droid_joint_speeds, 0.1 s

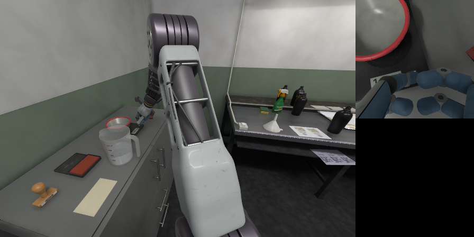R joints 32 35 94 42 35 13, 942 -281 55, 51 13 -85, 25 -97 0, 0, tips 0 0 147, 18 11 109, -18 11 109, -18 -11 108. Torso joints 316. Base. Camera 299 120 466, 57 -67 -48, -76 -65 0

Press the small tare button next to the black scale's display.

[-0.03, 0.10, -0.02, 0.08, -0.08, -0.07, 1.00, 0.000, 0.000, 0.000, 0.000, 0.000, 0.000, 0.000, 0.000, 0.000, 0.000, 0.000, 0.000, 0.000, 0.000, 0.000, 0.00]
